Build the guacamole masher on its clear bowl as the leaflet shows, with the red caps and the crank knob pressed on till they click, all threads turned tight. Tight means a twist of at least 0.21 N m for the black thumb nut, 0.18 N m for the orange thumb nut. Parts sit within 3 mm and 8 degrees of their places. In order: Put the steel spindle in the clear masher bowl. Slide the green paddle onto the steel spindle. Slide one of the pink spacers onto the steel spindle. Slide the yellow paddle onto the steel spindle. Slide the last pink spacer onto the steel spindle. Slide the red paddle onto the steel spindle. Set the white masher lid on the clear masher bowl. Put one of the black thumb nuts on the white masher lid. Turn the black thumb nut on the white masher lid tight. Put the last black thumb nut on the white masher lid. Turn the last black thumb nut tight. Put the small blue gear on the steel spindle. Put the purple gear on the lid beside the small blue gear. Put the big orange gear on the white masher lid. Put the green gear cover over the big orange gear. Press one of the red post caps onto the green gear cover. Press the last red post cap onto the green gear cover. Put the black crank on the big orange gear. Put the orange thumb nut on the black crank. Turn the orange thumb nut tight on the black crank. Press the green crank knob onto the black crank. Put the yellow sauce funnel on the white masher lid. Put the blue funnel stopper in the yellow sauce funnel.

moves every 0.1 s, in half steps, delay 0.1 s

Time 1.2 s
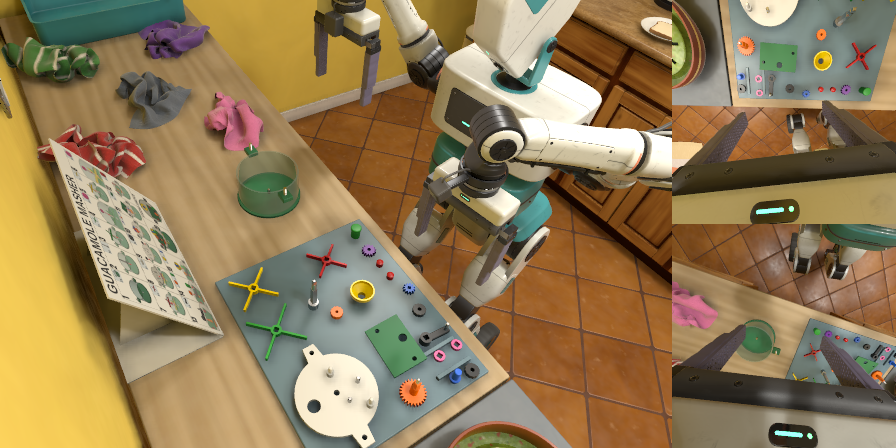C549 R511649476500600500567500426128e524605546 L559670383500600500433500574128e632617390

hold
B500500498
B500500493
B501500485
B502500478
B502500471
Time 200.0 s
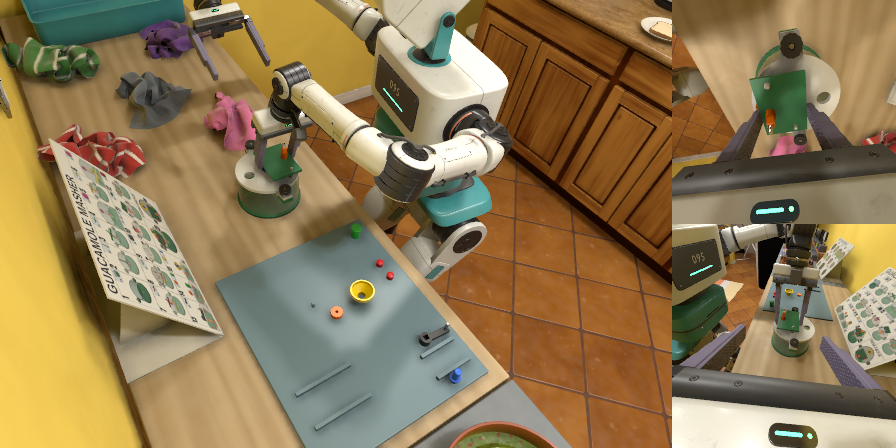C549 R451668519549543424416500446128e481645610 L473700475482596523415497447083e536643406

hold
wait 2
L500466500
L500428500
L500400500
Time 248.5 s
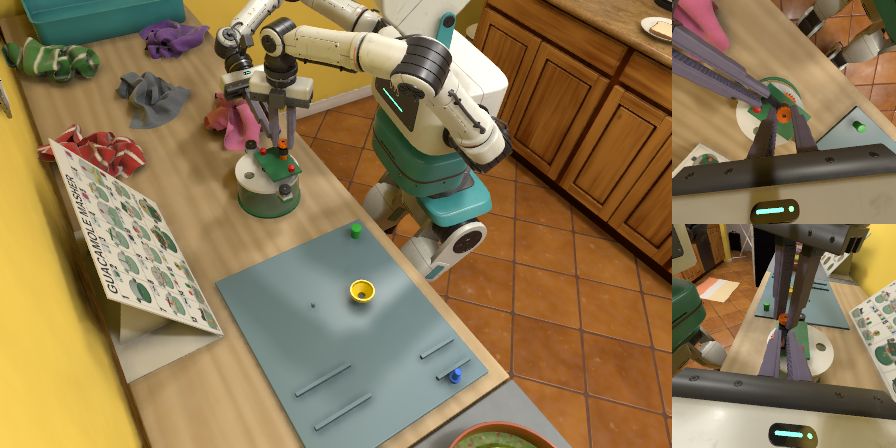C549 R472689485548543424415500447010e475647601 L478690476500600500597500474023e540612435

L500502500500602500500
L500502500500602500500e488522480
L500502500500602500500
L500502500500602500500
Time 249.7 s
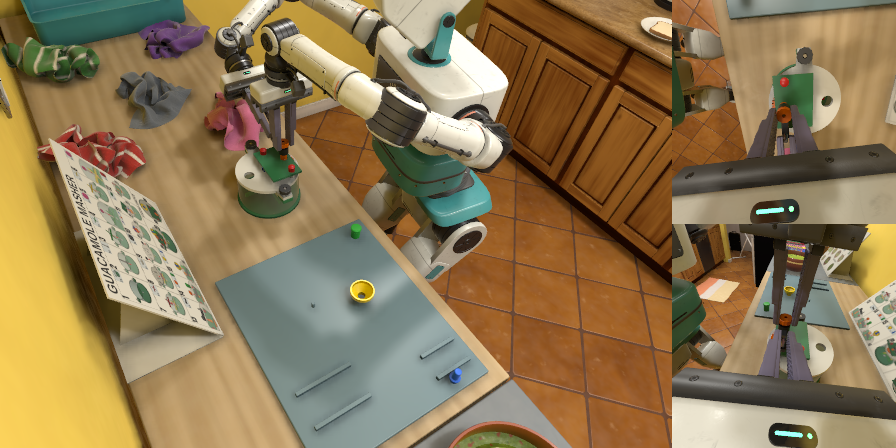C549 R472689485548543424415500447010e475647601 L478690476500600500414500449023e531629423

L499502502500602500500
L500502500500602500500
L500502500500602500500
L500502500500602500500e493516496
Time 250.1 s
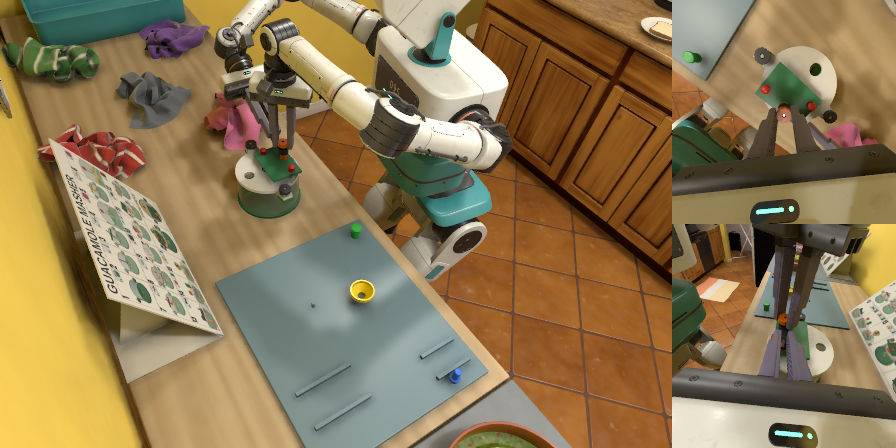C549 R472689485548543424415500447010e475647601 L478690476500600500403500525023e529633422

L500502500501602498500
L500502500500602500500
L500500500500602500500
L502500501500602500500
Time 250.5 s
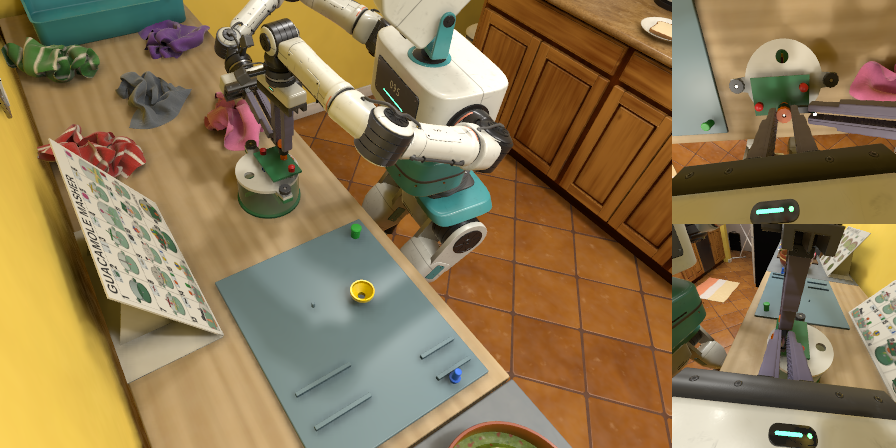C549 R472689485548543424415500447010e475647601 L478690476500600500449500586023e527637421

L502500501500602500500e496512500
L500500500500604500500
L500502500500604500500
L500502500500586500500
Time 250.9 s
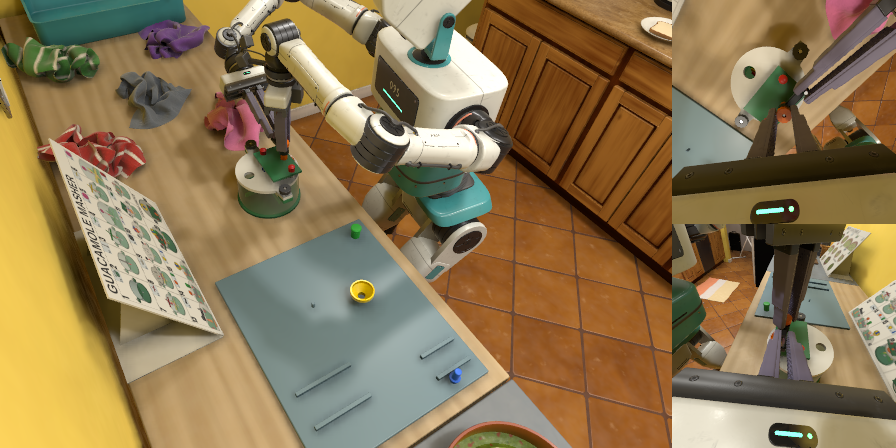C549 R472689485548543424415500447010e475647601 L478690476500600500524500597023e526641421

L500502500500546500500
hold
hold
L500500500500500500510
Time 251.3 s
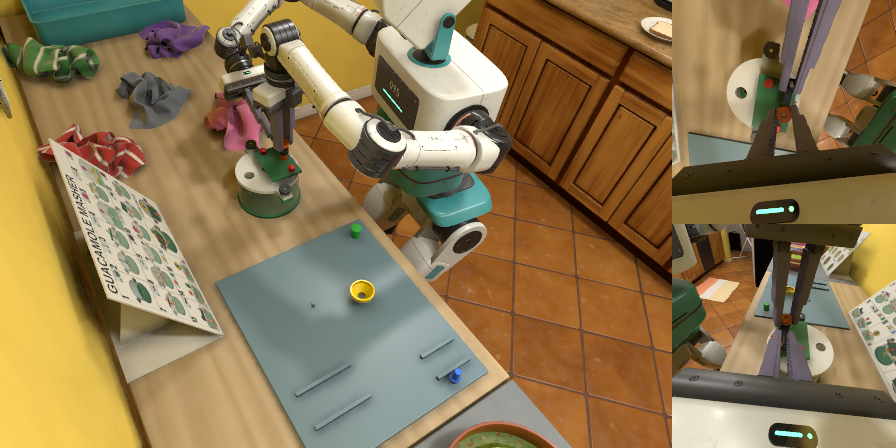C549 R472689485548543424415500447010e475647601 L478690476500600500560500580023e525643421

hold
hold
hold
L500500500500496500500
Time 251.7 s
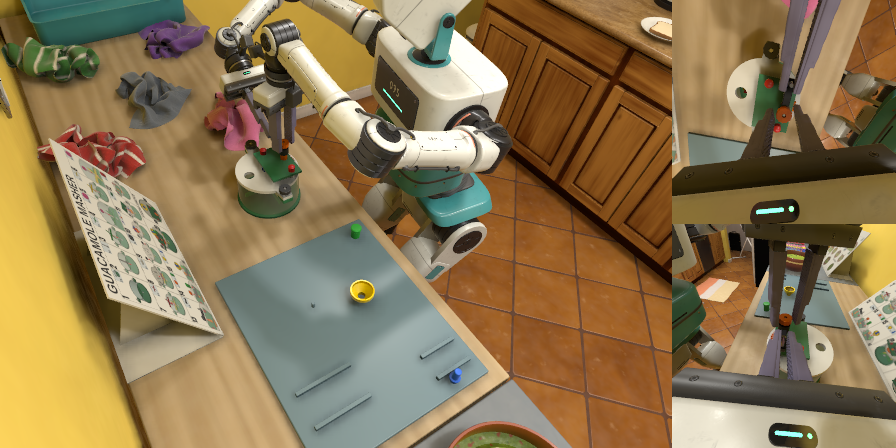C549 R472689485548543424415500447010e475647601 L478690476500600500560500580033e525643421

L500500500500464500500
L500500500500424500500
L500500500500402500500e506480501
L500500500500398500500
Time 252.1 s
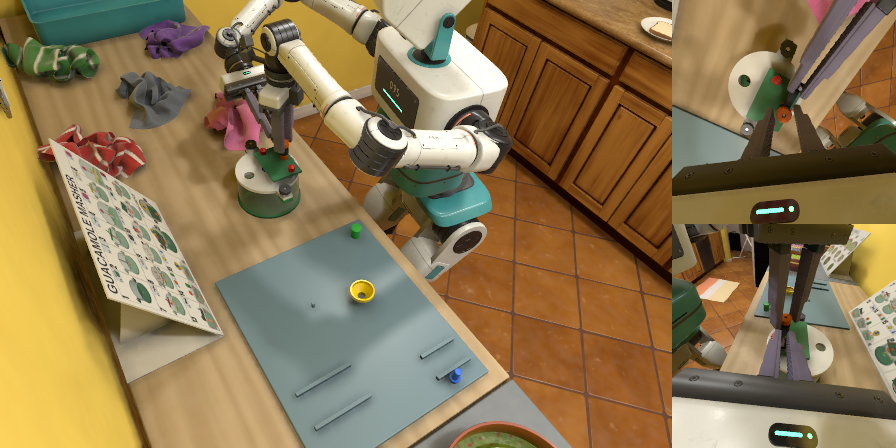C549 R472689485548543424415500447010e475647601 L478690476500600500526500597033e525642421

L500500500500398500500
L500500500501398498500
L500500500501396498500e510480503
L500500500500396500500
